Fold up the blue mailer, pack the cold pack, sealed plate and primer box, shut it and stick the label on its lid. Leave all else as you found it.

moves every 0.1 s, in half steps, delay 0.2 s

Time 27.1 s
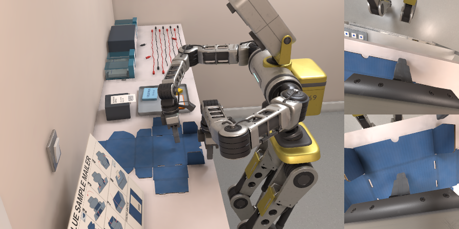C531 R491731569518597483503482402000e507670648 L522731542500600500506500400000e534663472

R464528435492502477500
R477538456495502486500
R492544483
R497532500
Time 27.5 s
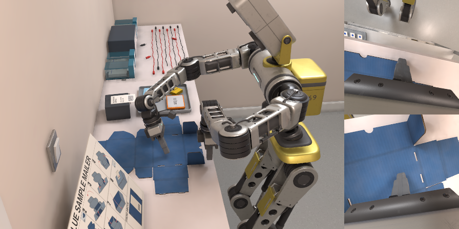C531 R482735555536590477497476403000e507676626 L522732542500600500506500400000e534663472

R499528501
hold
hold
hold
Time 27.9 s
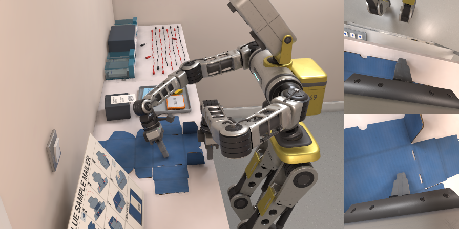C531 R481737554537590476497475403000e508678621 L523731542500600500506500400000e534663472

hold
L496502498
L494502497
hold
L496502498
hold
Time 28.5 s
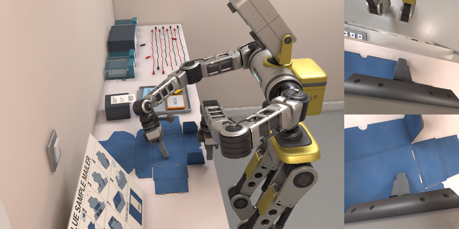C531 R481737554537590476497475403000e508678621 L522732542500600500506500400000e534663472

hold
L484502501
L470500503500498500500
L470498503
L477494502
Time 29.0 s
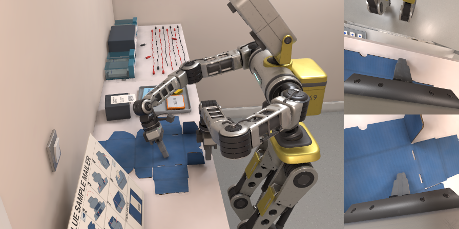C531 R481737554537590476497475403000e508678621 L520732542500600500506500400000e534663472

L473484501
L467474501500500503500
L456468500500500508500
L450468500500500514500
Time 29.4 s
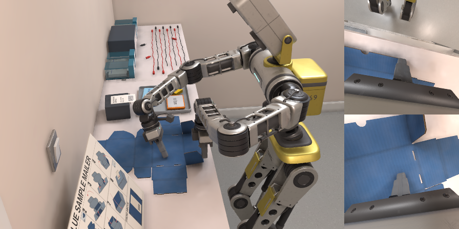C531 R481737554536590476497475403000e508678621 L517729543501600500506500400000e532662473

R504528502501500499500 L442474500499500520500
L438484498501500521500
L435496498501500521500
L436506500501500521500
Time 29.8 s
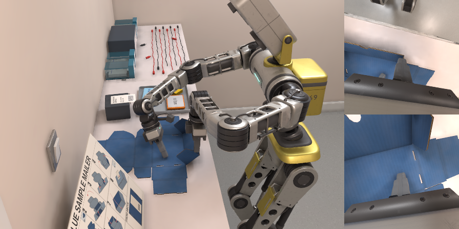C531 R481737554536590475497475403000e508678621 L509722543492600499506499400000e532658474

L439514500501500518500e493502510
L451514497500500514500e494498508
L476492492501500504500
R501522504 L500472483502500493500
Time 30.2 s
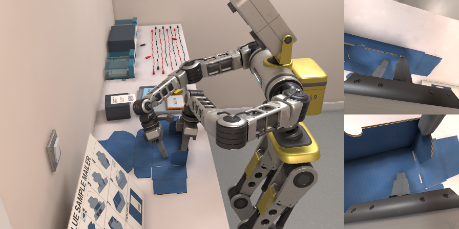C531 R481737554536590475497475403000e508678621 L496721542477597498506500400000e531657476

R492494518507500504500 L487474460502500484500
R479468539511498512500 L461492441501500477500
R456466567515498522500 L444506438502500476500
R442484588518496530500 L438514443502500479500
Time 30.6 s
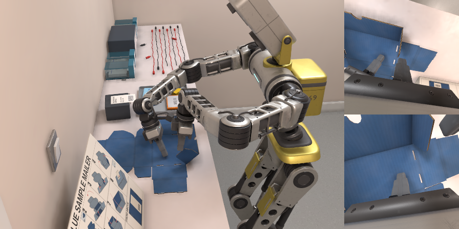C531 R480735556534591478497477403000e508678622 L493717536485599499506500400000e533655473

R434496596519496532500 L431526453500500486500
R435502594520496530500 L426534465500500492500
R443516585519496529500 L423540474
R453532569515496524500 L424544478
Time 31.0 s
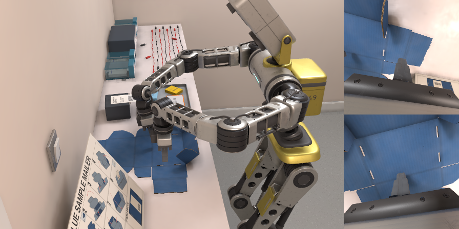C531 R467731575514599491504490401000e506671633 L479721525499600500506500400000e532658474

R472538540508498514500 L440560486
R491536514 L458570490
R500522500 L477560497
L492540500
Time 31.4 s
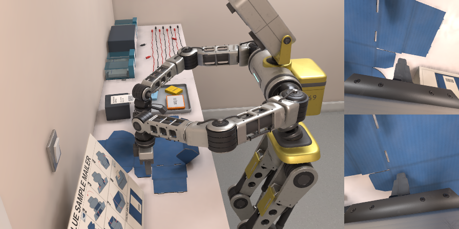C531 R459738587500600500506500400000e506670640 L465732521501600500506500400000e526664482

L497522500
hold
hold
L487504510498502524500
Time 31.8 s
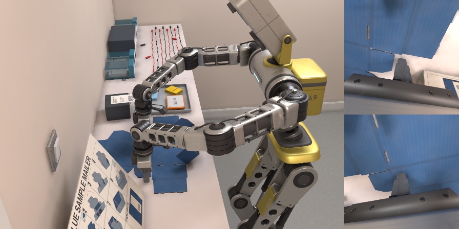C531 R459738587500600500506500400000e506670640 L464738520500600500506500400000e524669484

L480500519496502545500
L483500519499502537500e515486475
Re500502497 L490498515e503490492
L495490510
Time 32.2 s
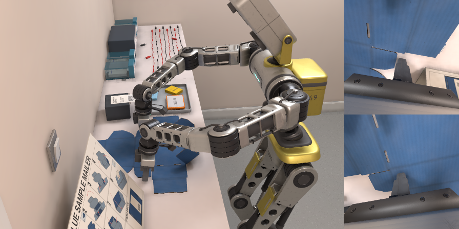C531 R459738587499600500506500400000e506671640 L462738522480598498505499400000e527668481

L497478508
L495466515
L496458525503502500500
L496460540511502495500
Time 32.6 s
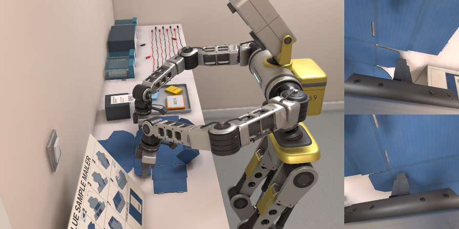C531 R459738587500600500506500400000e506670640 L461735523478597498505499400000e527666480

L494468552519504488500
L494484569525504482500
L496502583529504478500
L505516575529502478500
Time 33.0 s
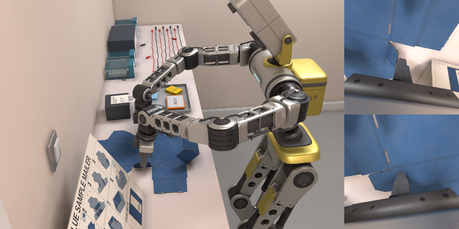C531 R459738587499600500506500400000e506670640 L461726531483598507504507400000e526663482

L512526565525502482500
L510536551514502489500
L502540537
L498538521
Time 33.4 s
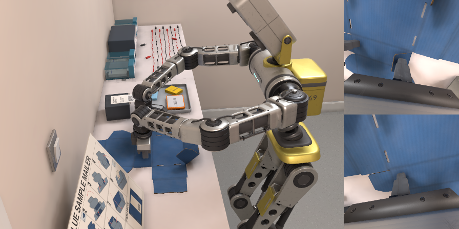C531 R459738587500600500506500400000e506670640 L462730546498597525504525403000e521668490

L498532510
L497518503
L497510503
L491500511496500498500
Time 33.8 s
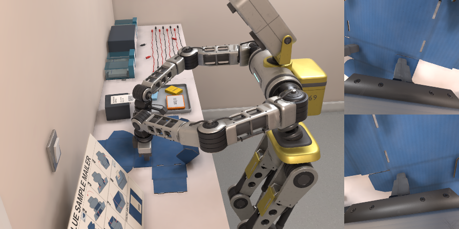C531 R459738587500600500506500400000e506670640 L462736550498597526504526403000e520672493

L485492525490500498500
L483494546489500500500
R501512501 L492502552489500500500
R499490520 L495518535
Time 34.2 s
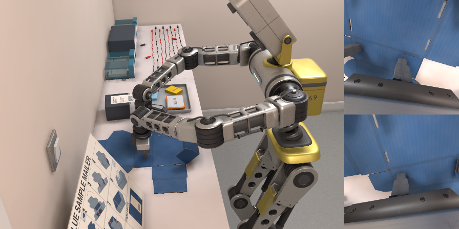C531 R459738587500600500506500400000e506670640 L461735554499598521504521402000e518671498

R497470544 L497530514
R494468569500502500500 L499522501
R493488586
R492512590
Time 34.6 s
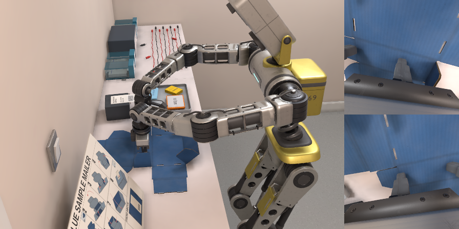C531 R459733593500600500506500400000e506668644 L460738560499598517504517402000e515672506

R492524576
R496530545500502500500
R498528516
R500518500
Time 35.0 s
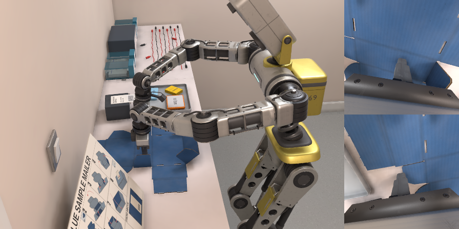C531 R458737611500600500505500400000e510669659 L460738560499599517504517402000e515672506

hold
hold
R497504491
R497504489
R498502486499498499500
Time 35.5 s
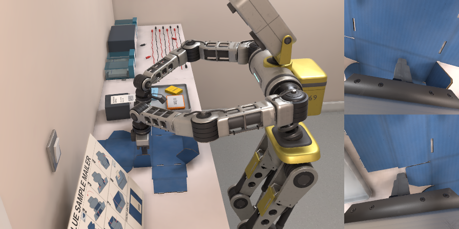C531 R458738612500600500505500400000e510669659 L460738560499599517504517402000e515672506

R499500487
R499490490
R500478489
R499464482
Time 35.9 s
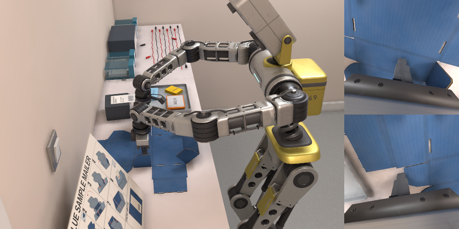C531 R458738610500600501505500400000e510670658 L460738560499599517504517402000e515672506

R501458472
R501460458492500500500
R502468443482500498500 L501516501
R502484426473498498500
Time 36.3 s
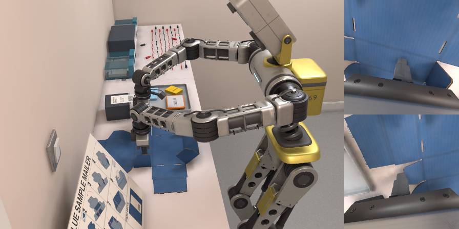C531 R458730608500600501505501400000e509666657 L460738560499599517504517402000e515672506

R504502417472498499500
R502512426473500498500
R502522435476500498500
R501534449486500500500
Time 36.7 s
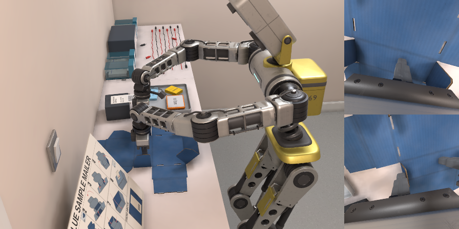C531 R459727593501599483506483402000e508667654 L460738560499599517504517402000e515672506

R500540465
R499538479
R499532490
R500518497
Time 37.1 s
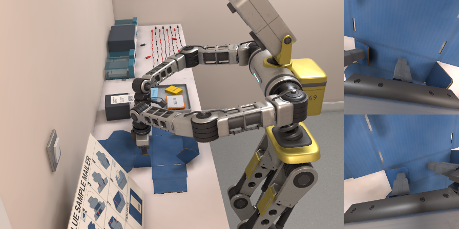C531 R459734584501597475505475403000e508672650 L460738560499599517504517402000e515672506

R499506499
R499482501504500499500
R497450506510500499500 L503510500
R493420513511500500500 L513488490
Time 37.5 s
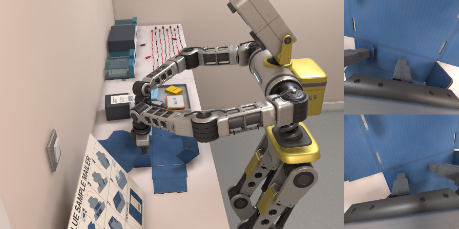C531 R459736583501597475505475403000e508674649 L460738560499599517504517402000e515672506

R491414517510500502500 L523466481
R495442513506500500500 L519466482
hold
hold
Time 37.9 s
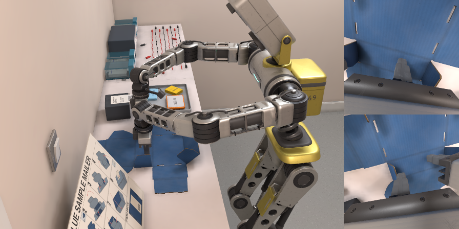C531 R458719586501598483505483402000e507664648 L463733557499598517504517402000e517669501

hold
hold
hold
L501500501
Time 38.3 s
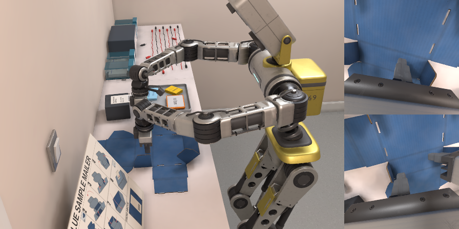C531 R458719586501598483505483402000e507664648 L463733557499598517504517402000e517669500

hold
hold
hold
R498500504500528497540 L524496513492498518540
R498498510500558494540e503488511 L549492528485496534540e509458469
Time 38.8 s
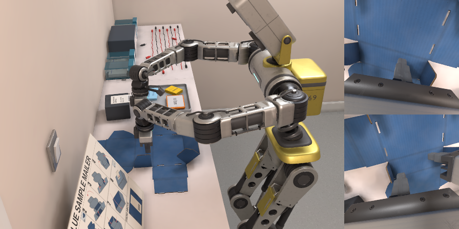C531 R458719586501598483505483402000e507664648 L463732557499598517504517402000e517669500

R498496513502568493540 L563488534485494539540e506456483
R497498514502568493540 L560488534485494539540
R497500514500568492500 L560490534485496539540
R498498513500568492500 L559494533483496538530
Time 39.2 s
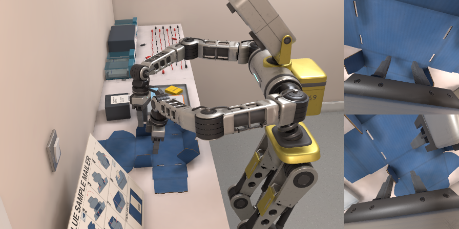C531 R458719588499599483472483405045e507662649 L472731562479597509504510401058e518662496

R498498513502568493500 L549516528488496531500
R498500513502566493500 L533540521491496522500
R498500513502562493500 L517546509495498513500
R500502511502560493500 L506536503
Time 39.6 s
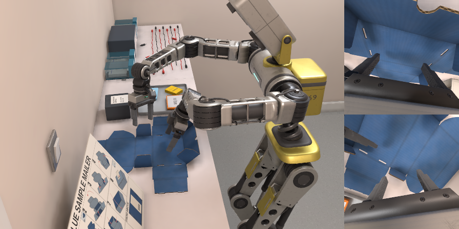C531 R457718591496599485424488436076e508661652 L485732570452587497506500400110e516660505

R498504510502556493500 L500528500
R497510508500552494500 L501532499
R495524510500544494500 L501534499
R497540508500534494500
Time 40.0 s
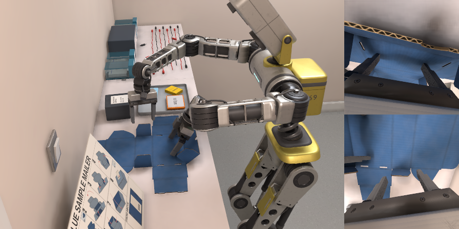C531 R457719593495599488404492474076e508660652 L486736570446584496506500400109e515662506

R496562504500518497500
R496572501
R497550500
R497518500
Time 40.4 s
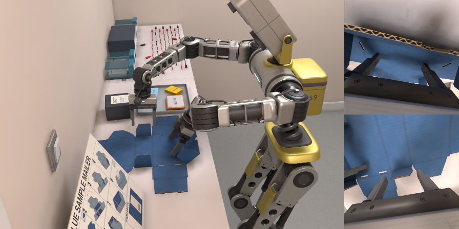C531 R457726594495599489400495494076e508664652 L486736570446584496506500400109e515663506

hold
hold
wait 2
R493504501
hold
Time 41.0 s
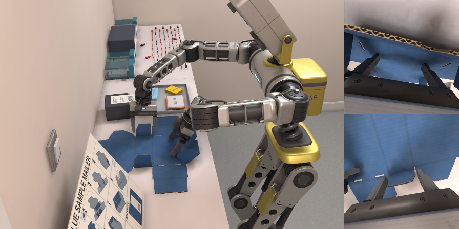C531 R457733594495599489400495494076e508667652 L486736570446584496506500400109e515663506

hold
hold
R508502500
R520502501
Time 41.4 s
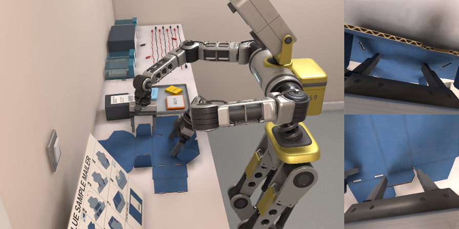C531 R457733594495599489400495494076e508667652 L486736570446584496506500400109e515663506

R518500499
R518500499e501490510
R524496499e503486509
R530488499500500494500
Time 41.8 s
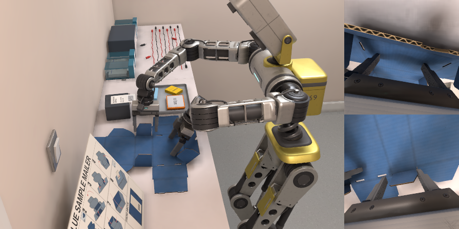C531 R459732594493599489400493494078e508666654 L486736570446584496506500400109e515663506

R534486498
R492506500500500500500 L494502500500500500500
hold
hold
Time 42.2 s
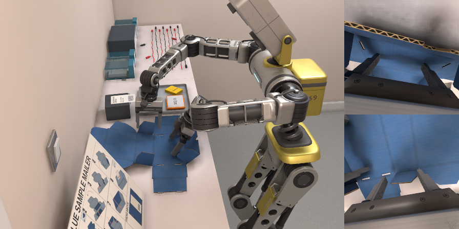C531 R462728594492599489400491495077e509663657 L487736571446584497505500400109e515663506

hold
hold
R500512508500506497500 L500514500496498496500
R501522518500510494500 L500526500493496493500
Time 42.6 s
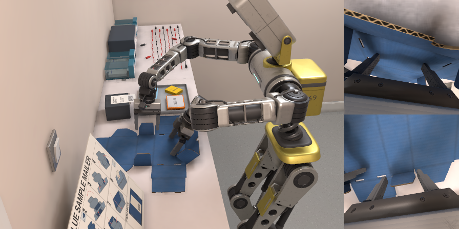C531 R460730594492599489400492495076e509664656 L486736571446584497506500400110e515662506

R501520516500508494500 L501528499
R501510504 L500528497
R506504497
R511502497
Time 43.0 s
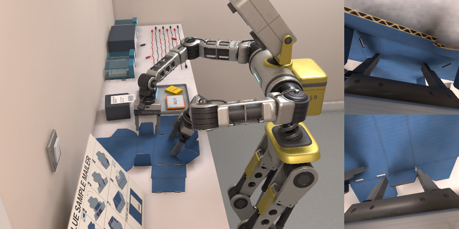C531 R461733596495599489400495500076e509665656 L486736571447585496507500400109e515663507

R516502496
R521502496
R527494496
R531488495
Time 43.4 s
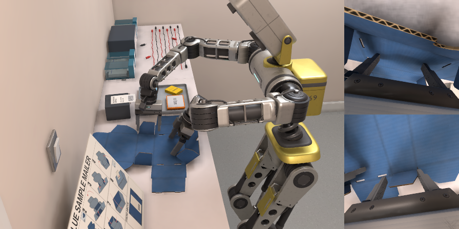C531 R462732596493599489400493501078e509665657 L486736571447585496507500400109e515663507

R534484495
R537484495
R541486497497498491500
R544490500493498490500
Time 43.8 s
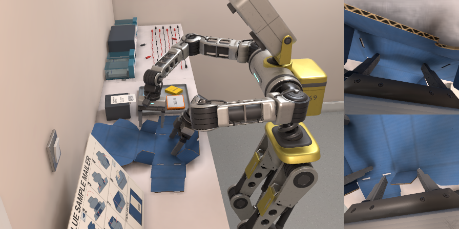C531 R466727595491599489400491501079e510662660 L486736571448585496507500400109e515663507

R547494503492490491500
R548500504492482494500
R548508507490476495500
R546514508490474495500
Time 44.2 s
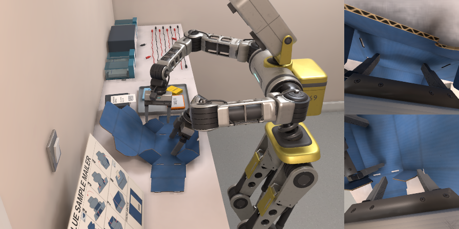C531 R473722595491598484401491497078e513660665 L486736571447585496507500400109e515663507

R542518510494472494500
R535522508497474494500
R522524506497480494500
R513526505499488493500
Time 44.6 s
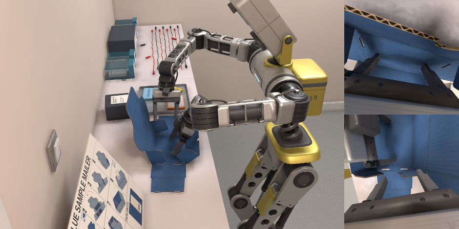C531 R481721597492597476403487479077e517661673 L486736571447585496507500400109e515663507

R507524504502494493500
hold
R501522501503498492500
hold
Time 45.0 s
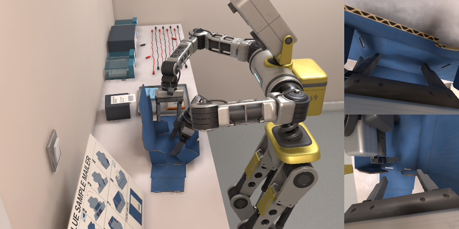C531 R484722597493596474405486472076e519662676 L486736571447585496507500400109e515663507

hold
hold
R506522503503502492500 L509490486493498493460
R511522506503504492500 L525456479495500489460
L544440497500504483460
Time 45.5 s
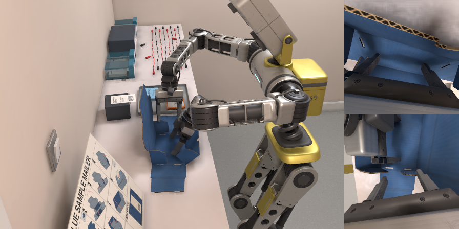C531 R484722597494596474405486472076e519662676 L487736571448585496507499400109e515662506

L562448519504508475460
L567456530506512469460
L568462532508512468472
L570474533509508469500
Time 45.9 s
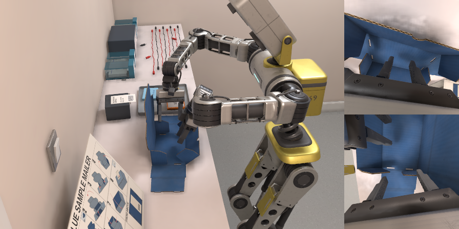C531 R485722597494596474405487473076e519662676 L496726571458591498503499400028e517656503

L570486539511506471500
L567502544514506471500
R503520503 L560516548515504469500
L535538560513502473500
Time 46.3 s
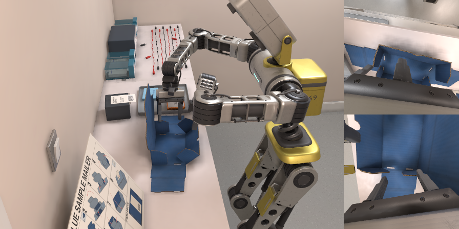C531 R485722598494596474405487473076e519662676 L511720578480598507497506400000e517655504

L510552565510500479500
L497538544506500489500
L497514514
L497504500
